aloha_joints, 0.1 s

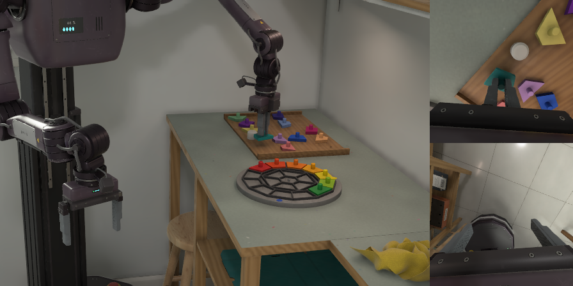R joints 7 -4 -1 92 -24 -100 25, 481 -167 811, 0 0 -100, 0 -100 0, 110. L joints 70 109 -109 99 -51 1 93, 207 581 835, 0 0 -100, -24 97 0, 11. Torso joints 777. Base. Camera 1632 -748 1465, -74 59 -33, 62 79 3
[1.222, 1.906, -1.911, 1.731, -0.893, 0.014, 1.620, 0.10, 0.123, -0.070, -0.011, 1.603, -0.416, -1.740, 0.431, 1.00, 0.777, 0.000, 0.000, 0.000]

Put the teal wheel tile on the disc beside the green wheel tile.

[1.291, 1.882, -1.855, 1.764, -1.017, -0.014, 1.640, 0.00, 0.125, -0.068, -0.012, 1.596, -0.416, -1.736, 0.432, 1.00, 0.778, 0.000, 0.000, 0.000]
